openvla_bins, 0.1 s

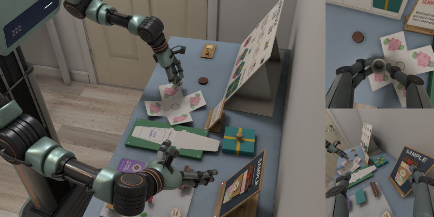R 67 133 1012, 58 -21 79, 75 52 -42, 126, tips 0 -75 146, 12 74 147, -12 74 147. L 57 -112 1492, 42 69 59, -14 70 -70, 24, tips 0 20 145, 12 -22 147, -12 -20 146. Base. Camera 1795, -6 -72 -69

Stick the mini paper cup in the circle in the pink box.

128 128 128 128 128 128 255 128 128 128 128 128 128 128 128 128 121 141 119 127 135 134 18 128 128 128 128 128 128 128 128 128 128 128 128
